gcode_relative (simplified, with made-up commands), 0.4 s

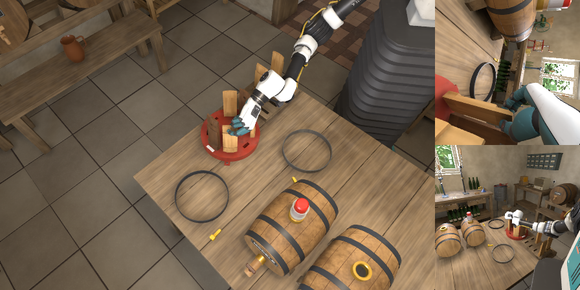R 486 -674 953, 15 -77 -62, 98 19 0, 8, tips 14 36 124, 24 59 125, 6 59 125, -10 43 56, -22 42 51. Base. Camera 1128 -551 1909, -50 -14 -85, -20 98 -5

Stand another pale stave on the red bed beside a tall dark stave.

G91 G1 X-0.7 Y-1.9 Z-6.8 A0.2 B-0.5 C0.0 S0.0
